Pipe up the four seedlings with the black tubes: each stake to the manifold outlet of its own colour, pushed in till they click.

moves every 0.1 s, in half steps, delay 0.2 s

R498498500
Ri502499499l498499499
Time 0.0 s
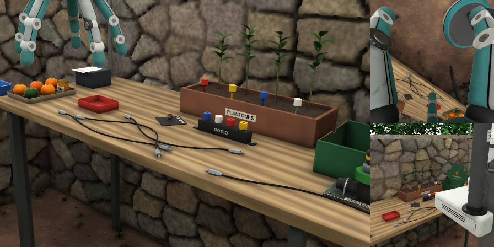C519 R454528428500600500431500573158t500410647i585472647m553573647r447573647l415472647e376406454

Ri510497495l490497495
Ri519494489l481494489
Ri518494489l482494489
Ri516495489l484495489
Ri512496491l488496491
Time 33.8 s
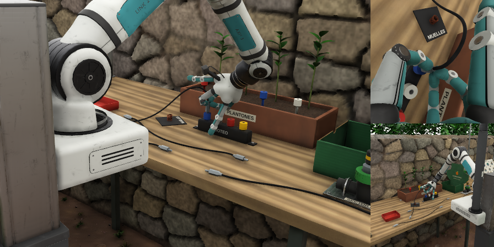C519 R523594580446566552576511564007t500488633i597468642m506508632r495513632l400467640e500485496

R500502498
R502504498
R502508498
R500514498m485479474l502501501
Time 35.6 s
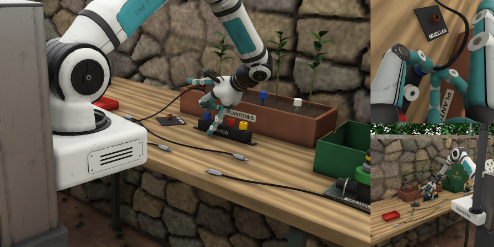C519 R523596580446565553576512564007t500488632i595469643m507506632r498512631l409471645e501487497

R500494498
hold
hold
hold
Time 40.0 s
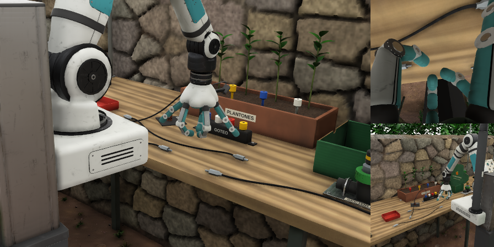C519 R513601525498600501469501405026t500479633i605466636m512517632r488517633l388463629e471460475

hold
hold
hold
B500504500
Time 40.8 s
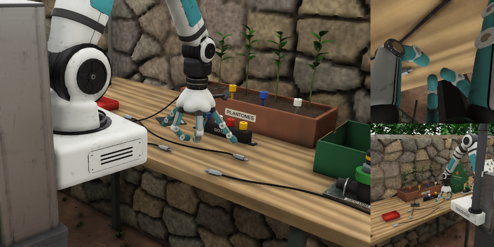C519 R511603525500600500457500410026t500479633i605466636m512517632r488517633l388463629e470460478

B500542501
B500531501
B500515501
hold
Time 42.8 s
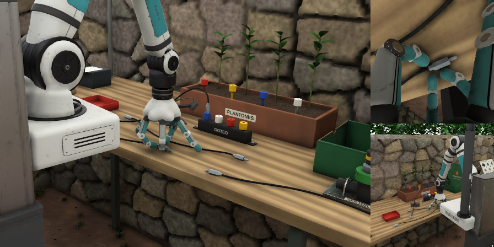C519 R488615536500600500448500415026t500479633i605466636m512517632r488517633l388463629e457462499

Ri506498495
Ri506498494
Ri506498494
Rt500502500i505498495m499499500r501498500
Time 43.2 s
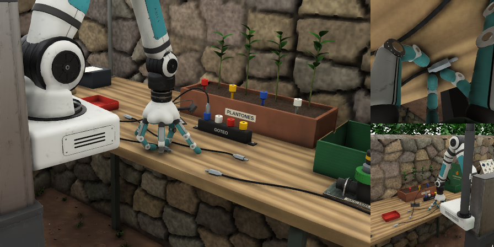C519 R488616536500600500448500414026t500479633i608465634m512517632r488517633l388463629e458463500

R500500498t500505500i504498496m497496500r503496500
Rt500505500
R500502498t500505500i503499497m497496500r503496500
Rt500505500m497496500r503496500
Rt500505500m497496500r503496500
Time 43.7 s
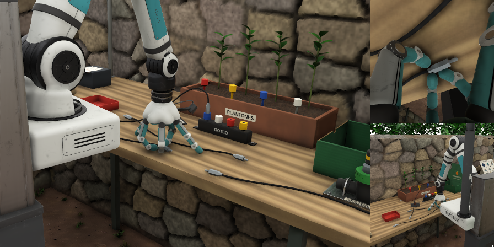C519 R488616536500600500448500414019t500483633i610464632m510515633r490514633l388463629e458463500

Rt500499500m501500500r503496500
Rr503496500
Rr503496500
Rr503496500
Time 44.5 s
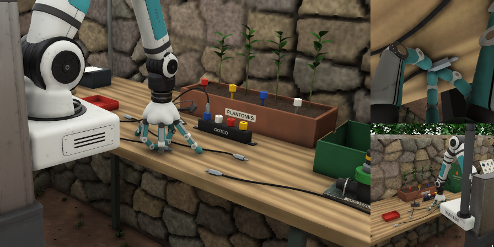C519 R488617536500600500448500414009t500485632i610464632m509512632r496506632l388463629e458463500

Rt500512491i493502505m494490492r506491491l506502505
R502500496i493502505m493490492r506490491l506502505
R512496492t500513490l506502505
R528488488i494502505m493489491r507490490l506502505
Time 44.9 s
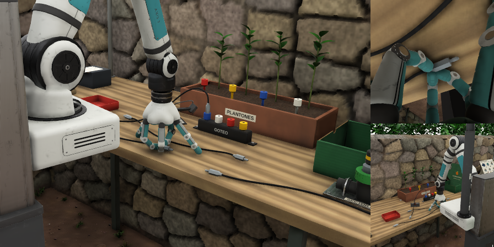C519 R488617536500600500448500414005t500489631i607465634m507511631r496506631l392465633e458463500

R556478482502500500500i494502504l506502505
R582468474504500498500t500513489i494502504r507489490l506502504
R600460468508500498500l506502504
R608458468512500500500i495501503l503501502
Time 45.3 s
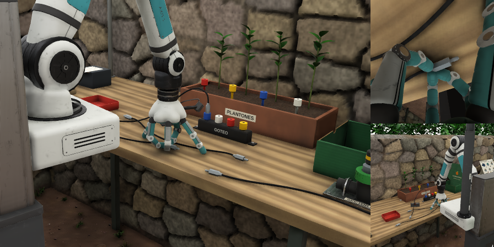C519 R495614534501600501448501414005t500489631i602467639m507511631r496507631l397467638e460463497

R612460470516500504500i495501503r507489489l504501502
R612460474522500506500
R612458484530500510500
R610456496536500516500l503501501
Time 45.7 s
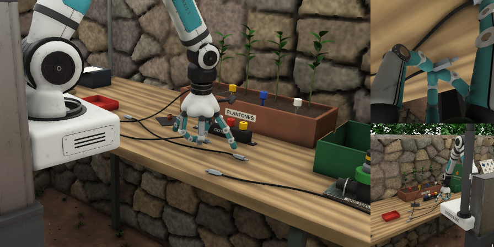C519 R518606528499600510448508415005t500489631i595469642m507511631r496506631l403469641e466462489

R600452516544498524500l503501502
R584450538550498530500l504501502
R554450564550498534500
R522456586548496536500
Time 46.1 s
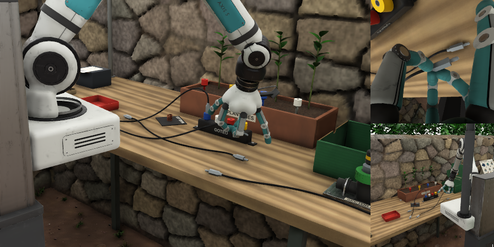C519 R542596529486592536446524419005t500489631i593469644m507511631r496506631l407470643e479468484

R488466600540496536500
R462476604532496532500
R442488604522496526500
R432500598514496522500
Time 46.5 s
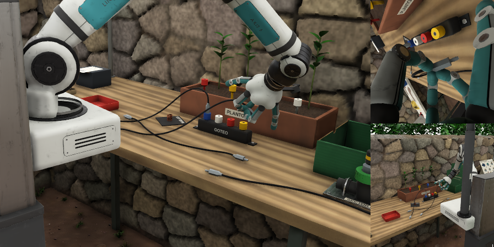C519 R548586547463568564440535428005t500489631i593469644m507511631r496506631l410471645e493480486

R428514584506496516500
R434526564502496510500
R452526540500498506500
R470520520
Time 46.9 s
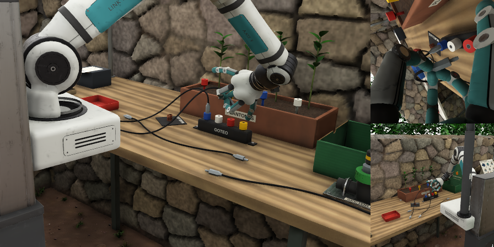C519 R534585569451553569436532430005t500489631i593469644m507511631r496506631l410471645e494485495

R484510506
hold
hold
hold
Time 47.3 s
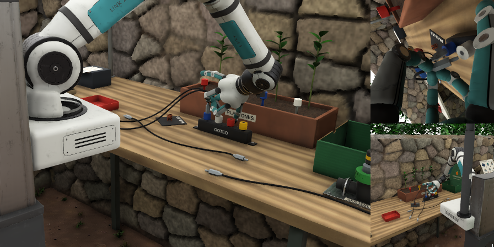C519 R527590575449552569436531429005t500489631i593469644m507511631r496506631l410471645e494486499

hold
hold
hold
hold
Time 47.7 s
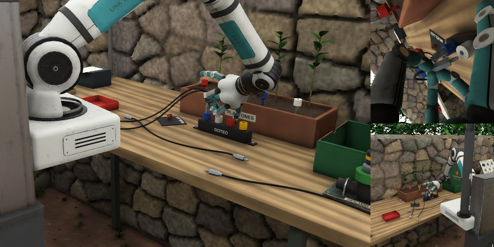C519 R527590575449552569436531429005t500489631i593469644m507511631r496506631l410471645e494486499

R500500498
R500506502498498500500t500512491m494490492r506490491l501501500
R498510504t500510492m494491493r505492492
R494510504t500509493m495492494r505492493
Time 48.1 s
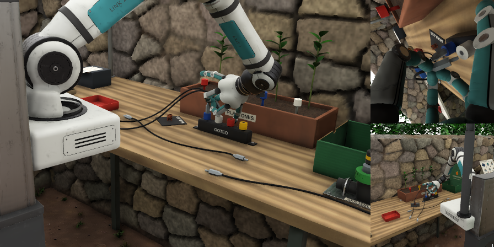C519 R527590575449552569436531429005t500489631i593469644m507511631r496506631l410471645e494486499

R492508502m495492495r504493494
R490508500t500508494m496493495
R492506498
R498506498m496493495r504494494
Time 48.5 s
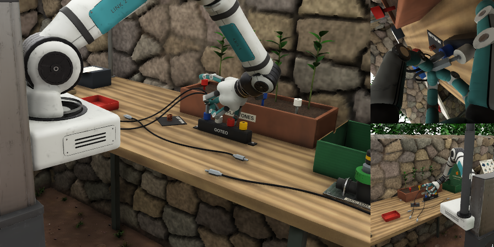C519 R526592576448552568437530428005t500489632i593469644m507511631r496506632l411471645e494487500

R504504496t500508494
R506502496r504494495
R504500496
R508498494
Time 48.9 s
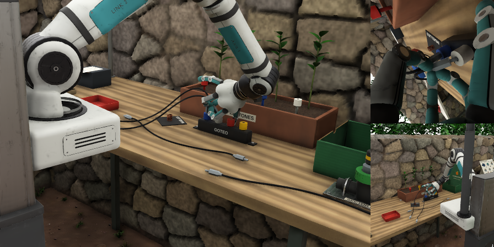C519 R526594576448552568437530428005t500489632i593469644m507511632r496506632l411471645e495488501

R512494490m497493496
R516494488498500496500t500508494
R516494488498500494500
R516498488498500492500
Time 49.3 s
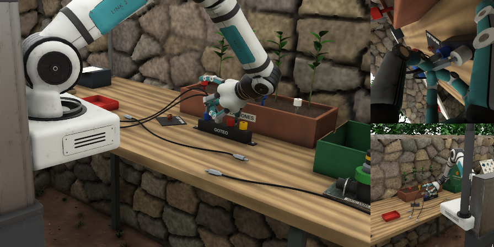C519 R527593575448552568437530428006t500489632i593469644m506511632r495506632l411471645e495488500

R518500488496500492500
R516502488496500490500
R514504490496502490500
R508508494
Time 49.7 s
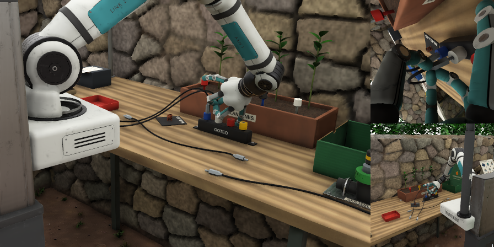C519 R530592574451556566439532428007t500488633i593469644m504513634r494506632l411471645e495487499

R504508496
R502508498500500498500
hold
hold
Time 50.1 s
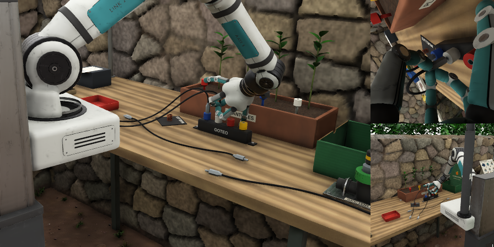C519 R532593573453559566439533428008t500488633i593469644m503513633r492506633l411471645e494487499

hold
hold
hold
hold
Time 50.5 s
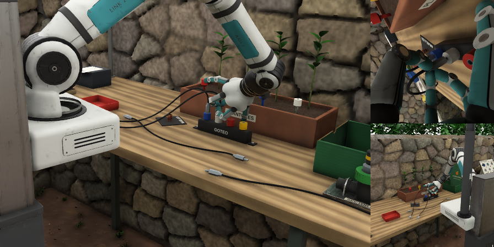C519 R532593573453559566440533428008t500488633i593469644m503513633r492506632l411471645e494487499

hold
Rt500512491i501500499m498488492r509492492l498499499
R498506498t500520482i502500498m494482484r514486484l496498498
Rt500526471i502500499m489476474r518480474
Rt500527471i498501501r518480473l499500500
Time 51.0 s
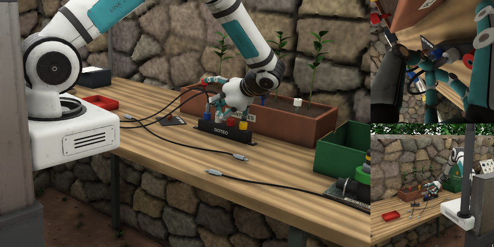C519 R532593573453559566440533428008t500488633i593469644m503513633r492506632l411471645e494487499

Ri496501502l501501501
Ri497501501m493479478r520482475l503501501
Rt500523476i497501501r520485478
hold
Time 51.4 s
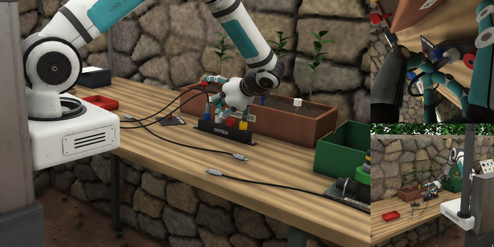C519 R532593573454559566440534428002t500492630i593470644m496510629r491500629l408470644e494486499

hold
hold
hold
hold
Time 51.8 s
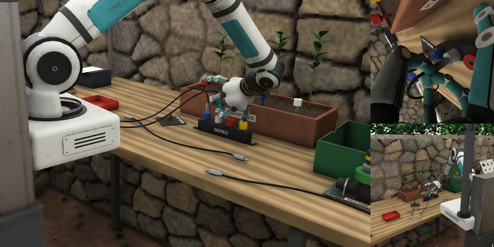C519 R532593573454559566440534428002t500493630i590471645m496510629r491500629l411471645e494486499

R496508498
R496510498
R496510500
R496512500
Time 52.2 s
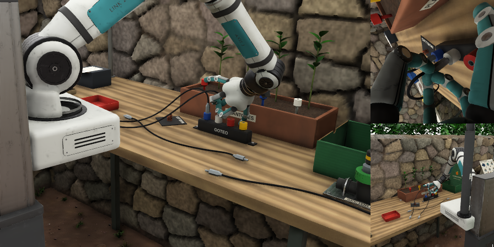C519 R532593573454559566440534428002t500493630i590471645m496510629r491500629l411471645e494486499

R496518500
R496524498
R494528498
R496526498
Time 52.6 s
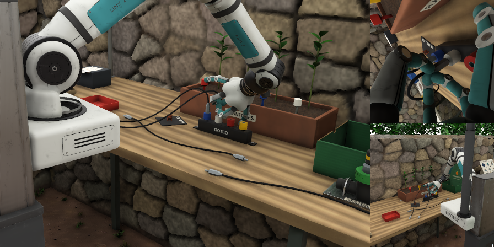C519 R532593573454559566440534428002t500493630i590471645m496510629r491499629l411471645e494487499

R494530498
R496534498
hold
hold
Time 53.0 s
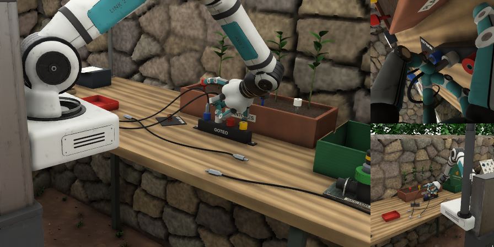C519 R532594574454559567440535428003t500492629i590471645m495510629r490498628l411471645e495488500

hold
hold
hold
hold
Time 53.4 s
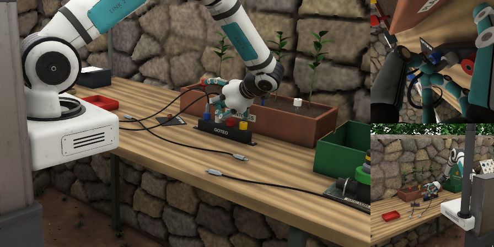C519 R532595574455559567440535428004t500492629i590471645m494510628r489498628l411471645e495488500

R494526498
R494520498
R496512498
R496504498
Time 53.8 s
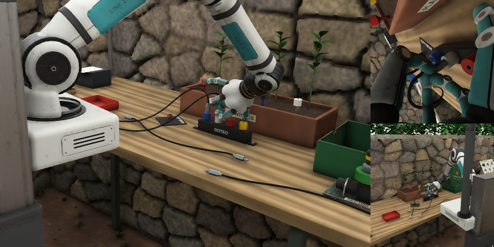C519 R532595574455559567440535428004t500493629i590471645m494510628r489498628l411471645e495488499

R498498498
R498494498
hold
Rt500522475m497478480r522486479l500500501
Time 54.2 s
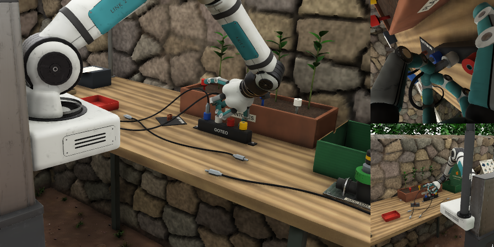C519 R532594574454559566440534428003t500493630i590471645m495510629r490498629l411471645e494487499

hold
hold
R498496496t500520478i502499499m495482481r518486480l499499499
R500496496t500508490i510497495m501491491r509496491l489496494
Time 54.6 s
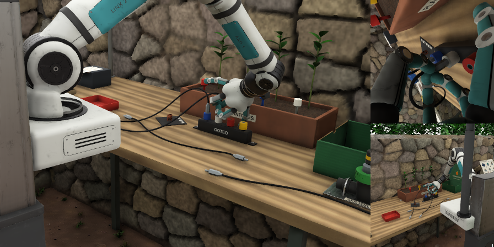C519 R532594574454559566440534428002t500493630i590471645m495510629r490498630l410471645e494487499

R500496494t500492500i520494487m509504500r498510500l487496492
R502494494t500486503i516495490m513510503r494516503l480494486
R506486488t500485503i512496491m515511504r494518504l485495488
R512480482t500489502i507497494m510508503r498515502
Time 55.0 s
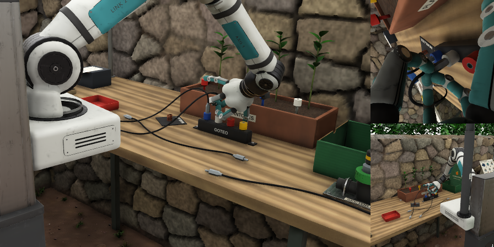C519 R532594573454559566440534428007t500490630i602467638m499512629r489503630l401468640e494487499

R520468470t500497500m508501501r501507501
R526454460i504499496m503498500r502502500
R530446452t500502500i502500498r501499500
R532444450i501500499m500498500
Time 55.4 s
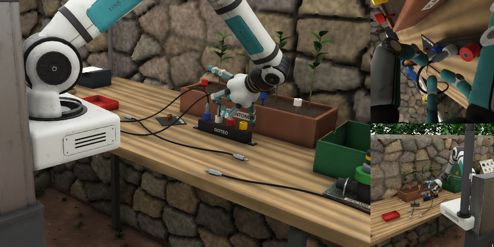C519 R536588568454559566440534428030t500477633i611464631m512519632r487519632l388463630e494485496

R528452456i502499498
R520466468i503499497
R508482484
R500494496
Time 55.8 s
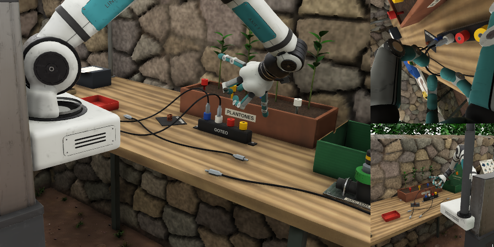C519 R542577559454559566440534428027t500479633i611464631m513517632r487518632l388463629e493481490

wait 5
R498498500
hold
hold
hold
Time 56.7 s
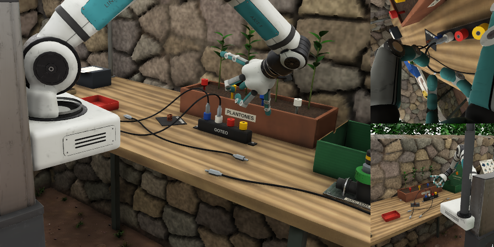C519 R543576558454559566440534428027t500479633i612464630m513517632r487518632l388463629e493481489

R498508488492502496500
R500518472480504492500
R496534450462508486500
R494550432446512478500
R488562422436514468500
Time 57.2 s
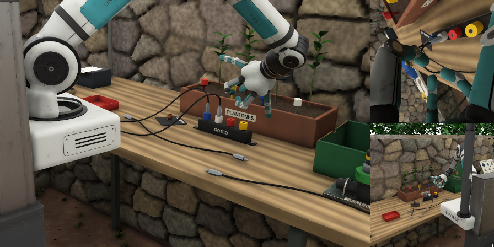C519 R543578555457565562439530426027t500479633i612464630m513517632r487518632l388463629e491479489

R482570416432514462500
R480570424436512462500
R480564440446510466500
R486546462462508474500
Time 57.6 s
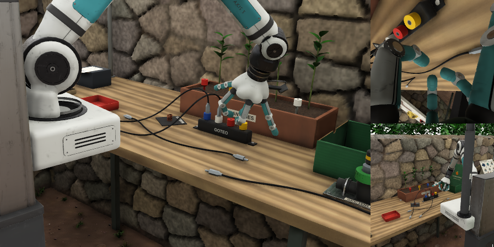C519 R542591540475590535436512424027t500479633i612464631m513517632r487518632l388463629e481471489

R492528480478504484500
R496514490490500492500
hold
hold
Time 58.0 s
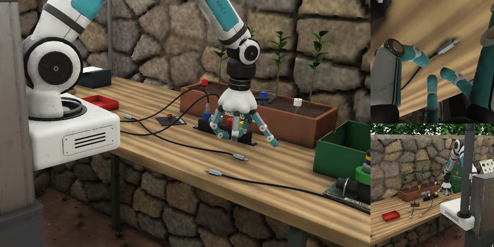C519 R540604528499600502432500427027t500479633i611464631m513517632r487518632l388463629e477469492

hold
R500508496
R502520492500498500500
R504532488498494500500
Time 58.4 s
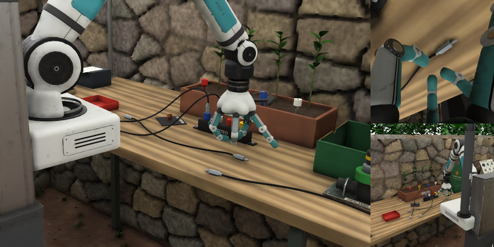C519 R539604527500600500432500426027t500479633i611464631m513517632r487518632l388463629e477469493

R506540486498492500500
R506538488
R504530490
R500518494
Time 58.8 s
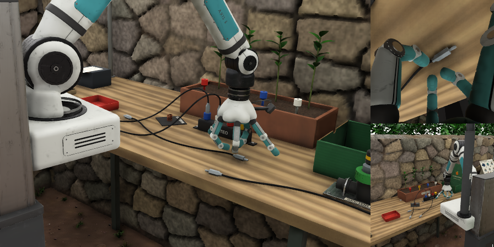C519 R540611525500600499435499424027t500479633i611464631m513517632r487518632l388463629e481472494

R498510498
hold
hold
hold
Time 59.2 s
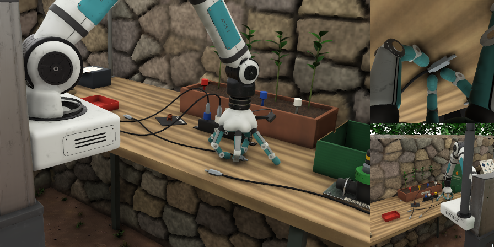C519 R541616524500600499436499424027t500479633i611464631m513517632r487518632l388463629e484475495

R500500498t500504500i501499499m498498500r502497500
Rt500505500m497497500r503496500
R500502498t500505500m497496500
R498502498t500505500m497496500r503496500
Rt500504500m497496500r503496500
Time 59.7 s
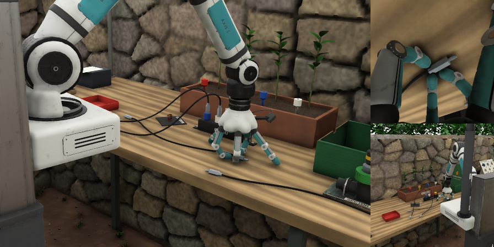C519 R541617524500600499436499424020t500483632i612463630m511515632r489515632l388463629e484475495

R498502498500498500500t500504500m497496500
Rt500499500m500501500r503496500
Rm501501500r503496500
Rr503496500
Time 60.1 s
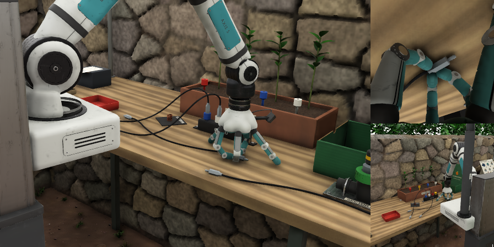C519 R541617524500600499436500423012t500487633i612463630m509512633r492511632l388463629e484475495

Rt500503499m498497499r501499499
Rt500509494i498501502m495493495r503496495l504502504
Rt500514489i495502505m492489490r505493491l506502505
Rt500514489i493503507m492488490r507490490l506502505
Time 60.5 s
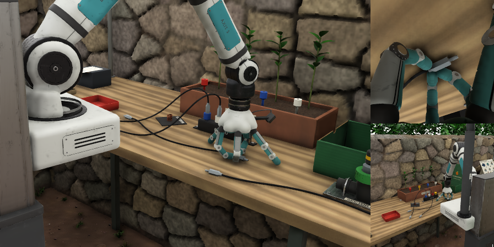C519 R541617524500600499436499423010t500486632i612463630m509512632r494508632l388463629e484475495

Ri493503506l506502505
Ri493503506m493489492r506492493l506502505
R498500496i493502506m493489491r506491492l506502505
R492492490502500502500l506502505
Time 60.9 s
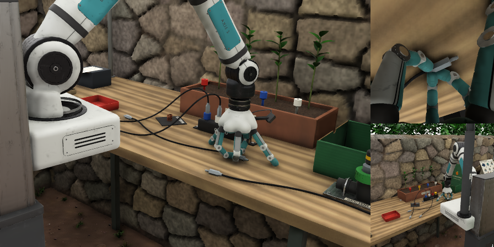C519 R541617524500600499436500423006t500489631i607465634m507511631r495507630l391465633e484475495

R484478480
R474456466504500502500t500513489i495502503l506502504
R468436454506500504500i497501502l506502504
R464420442508500506500i496501502l506502504
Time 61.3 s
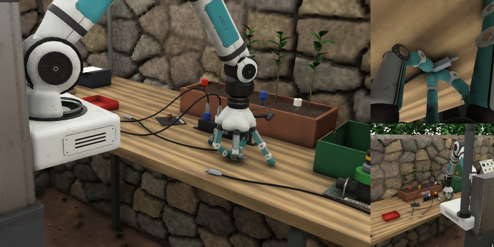C519 R539613522500600501436500423006t500489631i602467639m506511631r495507630l397466637e482473493

R464414434512500506500i495502503l507502504
R470410430516498508500l507502504
R480408434522498510500i495502503
R498410452532496514500l505502502
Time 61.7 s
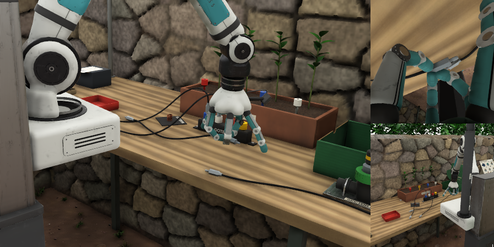C519 R531596509496600509436504423005t500489631i596469642m506511631r495507630l404469642e468462482

R514420476540494518500
R534442516544492522500
R544466554544492524500
R544492584538492522500
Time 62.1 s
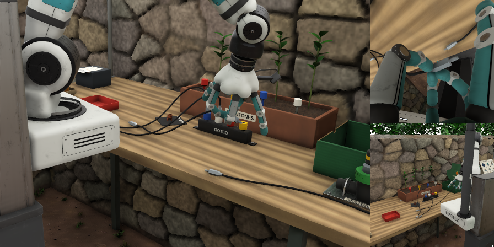C519 R532577502485593534438518424005t500489631i593470644m506511631r495507630l410471644e459458472

R538512602532494520500
R530522610528494518500
R522526612524494516500
R514528612520496514500
